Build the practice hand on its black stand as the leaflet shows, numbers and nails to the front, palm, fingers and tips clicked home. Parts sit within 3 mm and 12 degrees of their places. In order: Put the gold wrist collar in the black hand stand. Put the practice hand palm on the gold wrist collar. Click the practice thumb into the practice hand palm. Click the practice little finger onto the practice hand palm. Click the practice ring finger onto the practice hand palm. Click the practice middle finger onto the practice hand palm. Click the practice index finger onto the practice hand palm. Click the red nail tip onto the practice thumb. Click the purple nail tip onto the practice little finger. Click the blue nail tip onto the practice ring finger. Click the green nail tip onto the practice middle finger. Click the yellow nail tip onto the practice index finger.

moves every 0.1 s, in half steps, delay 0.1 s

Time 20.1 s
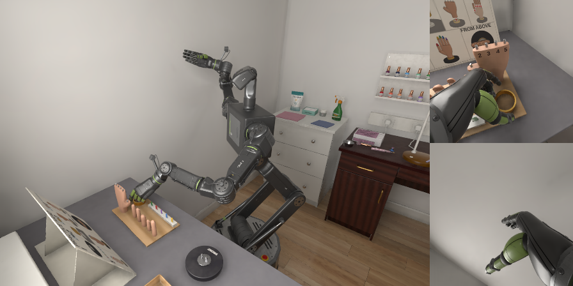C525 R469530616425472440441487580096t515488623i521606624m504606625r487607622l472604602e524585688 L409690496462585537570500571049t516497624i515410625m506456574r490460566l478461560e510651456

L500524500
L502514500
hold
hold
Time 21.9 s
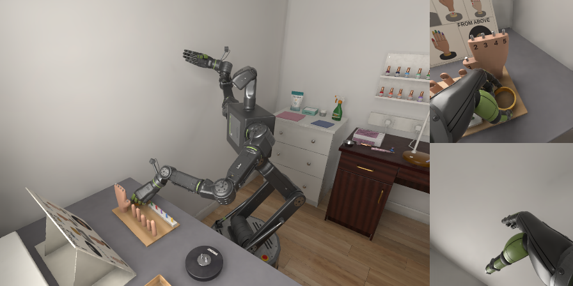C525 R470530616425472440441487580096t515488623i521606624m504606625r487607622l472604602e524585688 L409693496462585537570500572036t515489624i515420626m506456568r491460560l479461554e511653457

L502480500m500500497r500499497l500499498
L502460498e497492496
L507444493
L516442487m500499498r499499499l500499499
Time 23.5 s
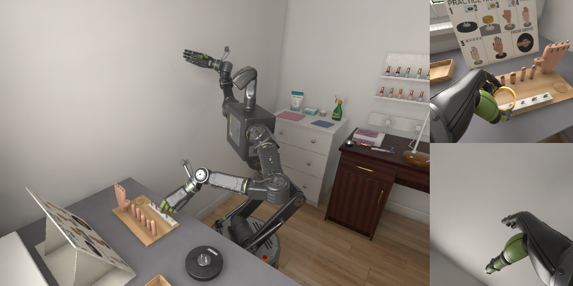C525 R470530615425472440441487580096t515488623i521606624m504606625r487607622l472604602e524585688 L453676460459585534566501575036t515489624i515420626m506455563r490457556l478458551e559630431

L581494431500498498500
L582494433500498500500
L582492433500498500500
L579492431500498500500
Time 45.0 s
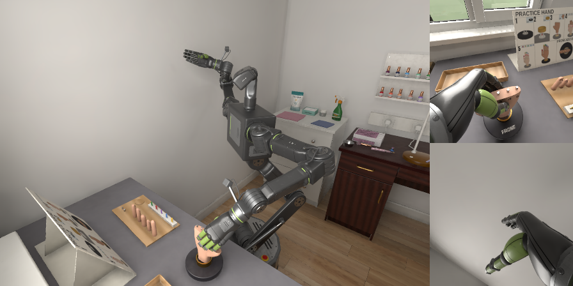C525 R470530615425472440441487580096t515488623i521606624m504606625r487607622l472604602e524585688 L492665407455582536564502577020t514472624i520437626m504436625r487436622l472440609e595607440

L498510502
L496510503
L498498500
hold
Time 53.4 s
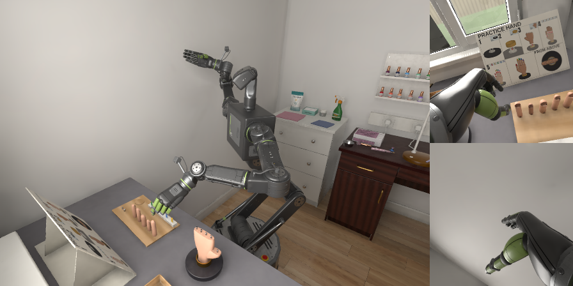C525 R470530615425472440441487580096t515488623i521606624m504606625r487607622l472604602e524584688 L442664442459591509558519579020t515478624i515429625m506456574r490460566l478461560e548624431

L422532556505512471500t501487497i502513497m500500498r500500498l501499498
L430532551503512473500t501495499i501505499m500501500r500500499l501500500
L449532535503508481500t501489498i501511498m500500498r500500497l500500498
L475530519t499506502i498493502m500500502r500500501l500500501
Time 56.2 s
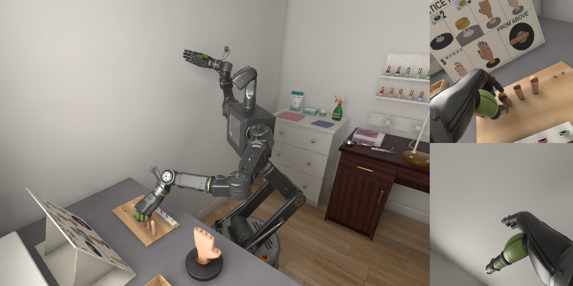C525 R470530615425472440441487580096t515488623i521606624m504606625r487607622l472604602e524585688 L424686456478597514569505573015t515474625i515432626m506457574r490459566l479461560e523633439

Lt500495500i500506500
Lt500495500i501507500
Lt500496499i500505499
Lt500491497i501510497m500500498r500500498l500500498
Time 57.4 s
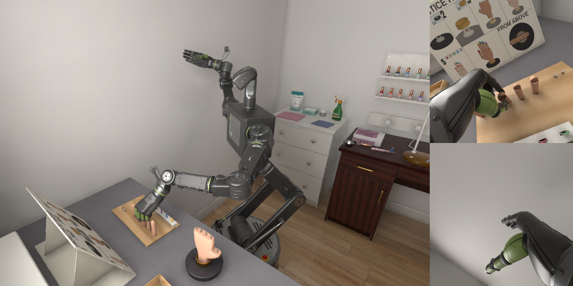C525 R470530615425472440441487580096t515488623i521606624m504606625r487607622l472604602e524585688 L424686456478597514569505573007t515469624i516438626m507456568r490460560l479460555e523633439

L500480500
L502462500m500499498r500499498l500499498
L506450497
L508442497
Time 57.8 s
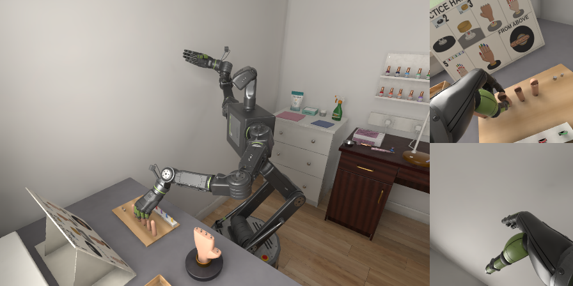C525 R470530615425472440441487580096t515488623i521606624m504606625r487607622l472604602e524585688 L424682456478597514569505573007t515469624i516438626m507456565r490459558l479459553e524631439

L515426491m500500499r500498499
L522412486
L531406480t501491498i500510497
L541408477
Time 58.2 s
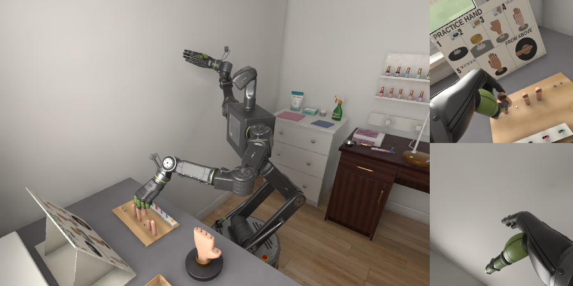C525 R470530615425472440441487580096t515488623i521606624m504606625r487607622l472604602e524585688 L427667454478596514568505573007t515469624i516438626m507455564r490458557l478459552e526625436

L558420470500498500500
L573440465i501509497
L586458459500496498500t502488497i502511497
L592472458500494498500t502487496i502513496m500499499l500499499
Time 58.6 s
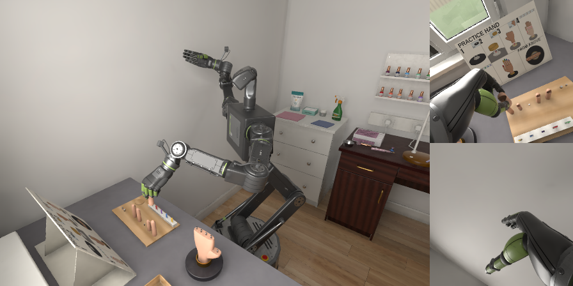C525 R470530615425472440441487580096t515488623i521606624m504606625r487607622l472604602e524585688 L442649446478597513567506574007t515469625i515439626m507456564r490457557l478459552e542618431

L594476457500494500500t502485495i503514495r499500499
L594478457500494500500t501484495i502516495
L592478458t501482494i503518493
L592478458502496498500i502517494
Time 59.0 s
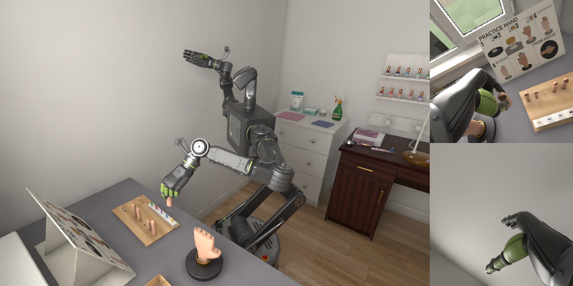C525 R470530615425472440441487580096t515488623i521606624m504606625r487607622l472604602e524585688 L462644437477597512564506577007t516469624i515439626m507455563r490457556l478458551e564615430

L594478455500494498500t501485496i502515495
L592478458500494498500t502483495i503516494
L592476458500494500500t501488497i502511497r500499500
L592476458500494500500t501492498i501508498e589498533
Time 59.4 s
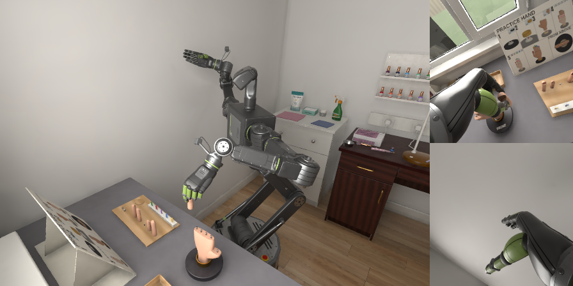C525 R470530615425472440441487580096t515488623i521606624m504606625r487607622l472604602e524585688 L483639428477597511561506579007t516469624i516439626m507455563r489457556l478458551e586612435

L590480458500496498500
L586484457500496498500
L569496453500496500500m500501501l500500501
L545512454500496500500
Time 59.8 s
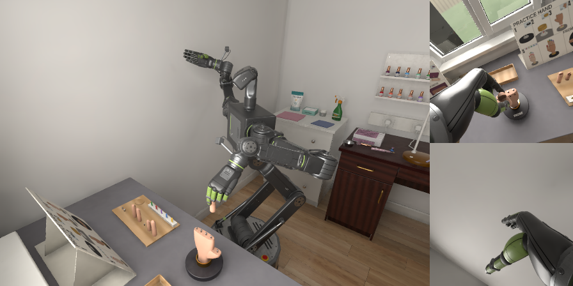C525 R470530615425472440441487580096t515488623i521606624m504606625r487607622l472604602e524585688 L501635419477597510558506581007t516469624i515438626m507455563r490457556l478458551e599612442

L518530454
L501542457t500491498i501510497r500501500
L491546461
L489546461t500489497i502512496e488506492
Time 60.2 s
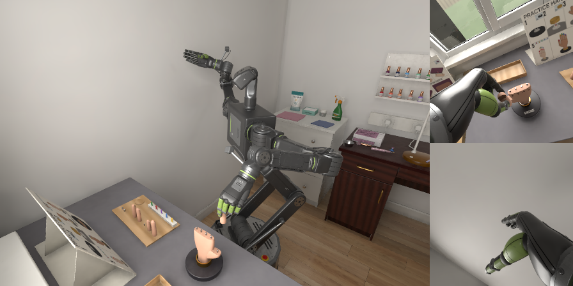C525 R470530615425472440441487580096t515488623i521606624m504606625r487607622l472604602e524584688 L507642408477597510556505582007t516469625i515438626m507456564r490457556l478458551e604612445

L487544462t501487496i502513496m500499499l501500500
L488542464t501485495i502515495r500499500
L491536469t502484495i503516495l501500499
L492528477t501483494i503518493
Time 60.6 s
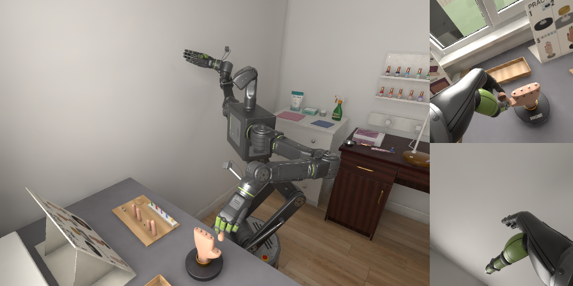C525 R470530615425472440441487580096t515488623i521606624m504606625r487607622l472604602e524585688 L505651401477597510557505582007t515469624i515439626m507455563r490457556l478458551e602612443

L494516489t501485496i502515495r500500499
L495504497t500491498i501510497
Lt500492498i501508498
Lt501492498l500500501
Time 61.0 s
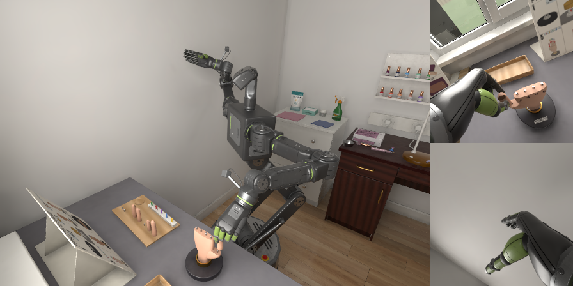C525 R470530615425472440441487580096t515488623i521606624m504606625r487607622l472604602e524585688 L505655398477597510556506582007t515469625i515439626m507455563r490457556l478458551e600612442

Lm500500501r500500501
hold
hold
hold
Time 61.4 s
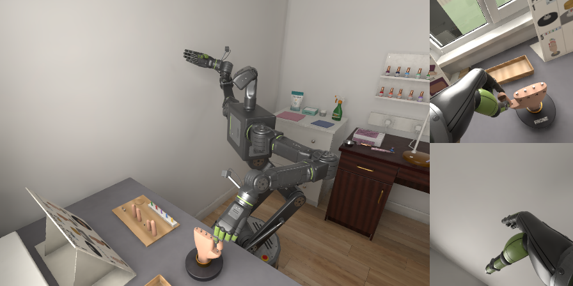C525 R470530615425472440441487580096t515488623i521606624m504606625r487607622l472604602e524585688 L504655398476597509556506582007t515469625i515439626m507455563r490457557l478458551e600612442

L496500503
L494500503
hold
hold
hold
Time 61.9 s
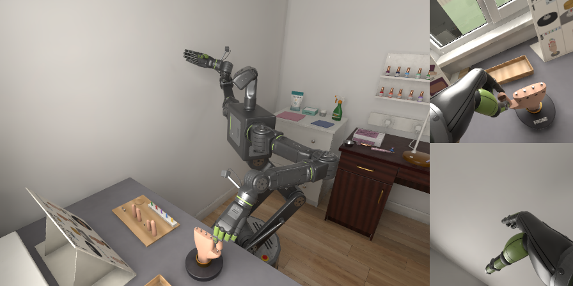C525 R470530615425472440441487580096t515488623i521606624m504606625r487607622l472604602e524585688 L504656398476597509556506582007t515469625i515439626m507455563r490457557l478458551e600612442

L496500501
L492504501500504500500
L490506502498508500500
L490506502498508500500
L492506501498506500500
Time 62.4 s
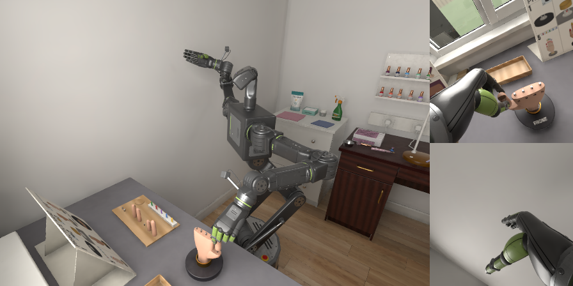C525 R470530615425472440441487580096t515488623i521606624m504606625r487607622l472604602e524585688 L503657398477597510560506580007t515469625i515439626m507455563r490457557l478458552e599612442

L494508503
L496510503
L498510500
L498510500
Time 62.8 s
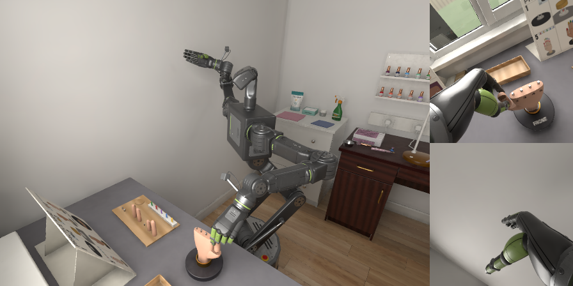C525 R470530615425472440441487580096t515488623i521606624m504606625r487607622l472604602e524585688 L502659398476597509561507579007t516469625i515439626m507455563r490457557l478458552e599612441

L498498500t500489497i502512496
Lr500500499
hold
Lm500500499l500500499
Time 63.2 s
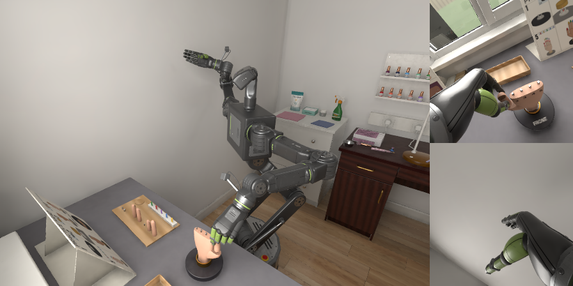C525 R470530615425472440441487580096t515488623i521606624m504606625r487607622l472604602e524585688 L502658398477597510561507579007t516469625i515439626m507455563r490457556l478458551e599612441

hold
hold
Lt500492498i501508498
L498500500m500500501l501500501
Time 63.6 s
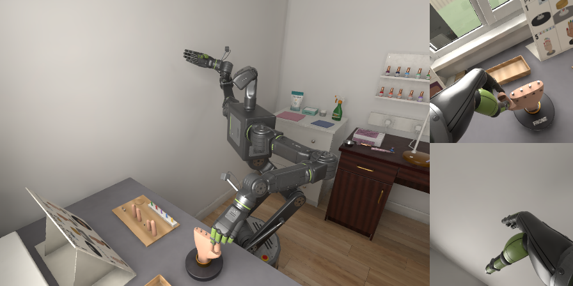C525 R470530615425472440441487580096t515488623i521606624m504606625r487607622l472604602e524585688 L502658398477597509561507579007t516469625i515439626m507455562r490457556l478458551e599612441

hold
L500500500r500500501
hold
L498500502
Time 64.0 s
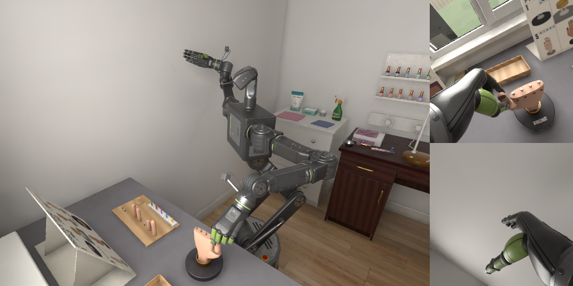C525 R470530615425472440441487580096t515488623i521606624m504606625r487607622l472604602e524585688 L503659398477597510561507579007t515469625i515438626m507455563r490457557l478458552e599612442

hold
L496498503
L494498501
hold
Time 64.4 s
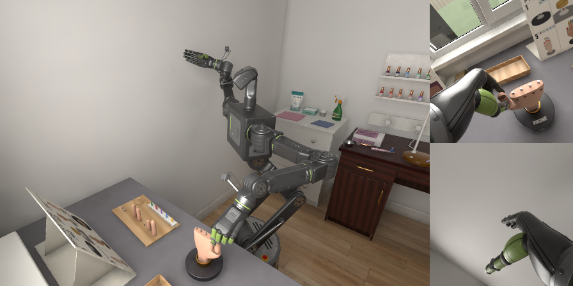C525 R470530615425472440441487580096t515488623i521606624m504606625r487607622l472604602e524585688 L502659398477597510561507579007t515469625i515438626m507455563r490457557l478458552e599612441

hold
L498498498
hold
L498498498
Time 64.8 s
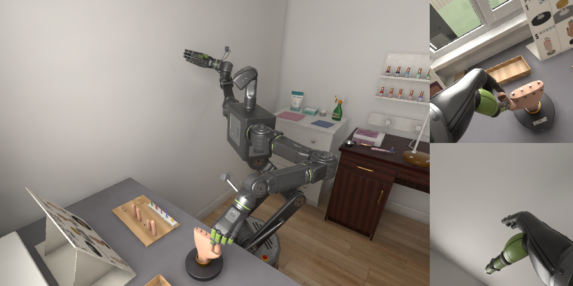C525 R470530615425472440441487580096t515488623i521606624m504606625r487607622l472604602e524585688 L502659398477597510561507579007t515469625i515438626m507455563r490457557l478458552e599612441

L500500500
L500500502
hold
hold
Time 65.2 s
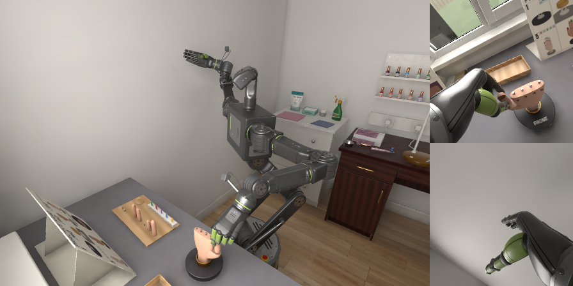C525 R470530615425472440441487580096t515488623i521606624m504606625r487607622l472604602e524585688 L503659398476597510561507579007t515469625i515438626m507455563r490457557l478458552e599612442

hold
L498500502
L496504503
L496508501
L496510501
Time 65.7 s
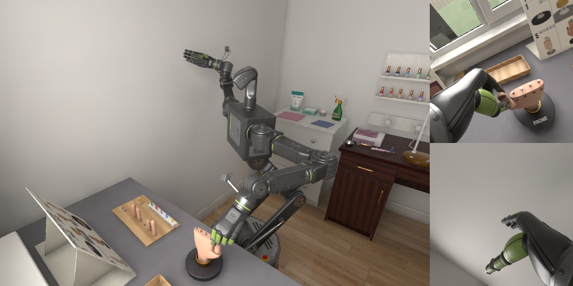C525 R470530615425472440441487580096t515488623i521606624m504606625r487607622l472604602e524585688 L503660398476597510561507579007t515469625i515438626m507455563r490457557l478458552e599612441

L496510501
L496510503
Lt500490497i502511496
L498498500t500489497i502513496r500500499
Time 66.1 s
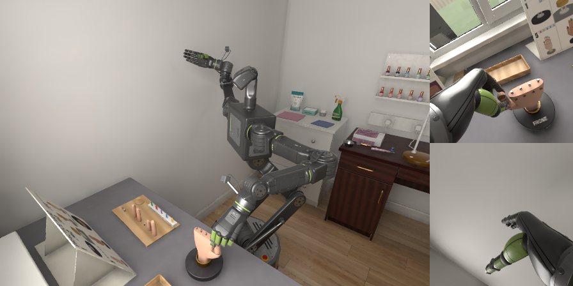C525 R470530616425472440441487580096t515488623i521606624m504606625r487607622l472604602e524585688 L502661398476597509561508579007t515469624i515439626m507455563r490457557l478458552e599612441

Ll500500499
Li502512496m500500499
Lt501488497
hold
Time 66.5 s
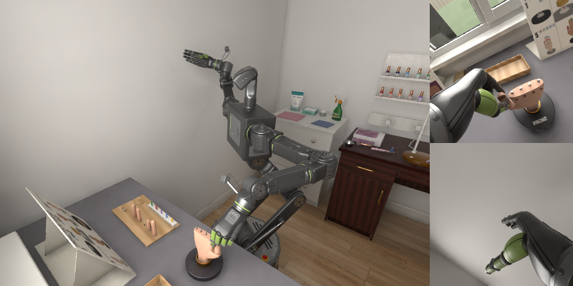C525 R470530615425472440441487580096t515488623i521606624m504606625r487607622l472604602e524585688 L502661398477597510561507579007t515469624i516439625m507455563r490457556l478458551e599612441

hold
L498504500t501492498i501508498
L498508500m500500501
L498512500t501491497i501509497
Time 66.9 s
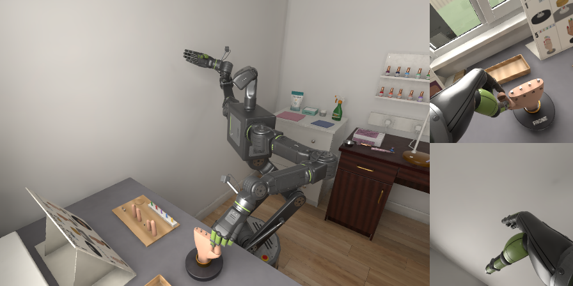C525 R470530615425472440441487580096t515488623i521606624m504606625r487607622l472604602e524585688 L502661398476597509561507579007t515469624i516439626m507455563r490457556l478458551e599612441

L498514500t501489497i501511497
Lt501488497i502513496
Lt501486496i502514495
Lt502484495i503516494m500500499
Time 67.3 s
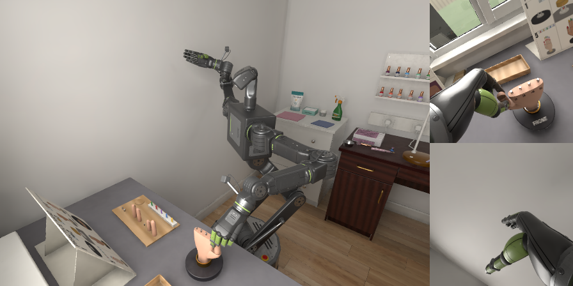C525 R470530616425472440441487580096t515488623i521606624m504606625r487607622l472604602e524584688 L502661398476597509561508579007t515469624i515439626m507455563r490457556l478458551e599612441

Lt501483495i503517494
hold
L498516500
L498520498
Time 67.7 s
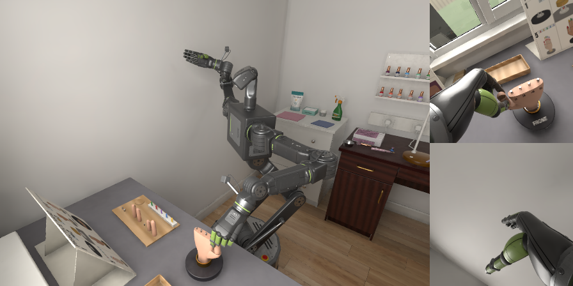C525 R470530616425472440441487580096t515488623i521606624m504606625r487607622l472604602e524584688 L502661398476597509561508579006t516468624i516440625m507455562r490457556l478458551e599612441

L500522498
L500524498
L498502498
hold
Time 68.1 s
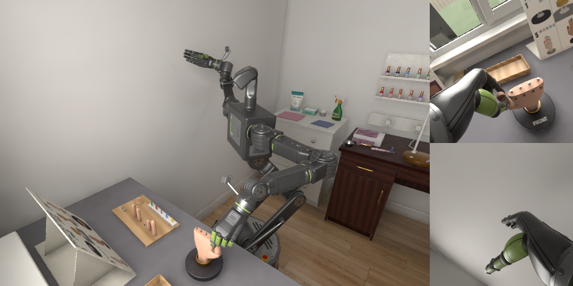C525 R470530616425472440441487580096t515488623i521606624m504606625r487607622l472604602e524584688 L503661398476597509561507579006t516468624i516440625m507455562r490457556l478458551e599612441

L496504499
hold
hold
hold
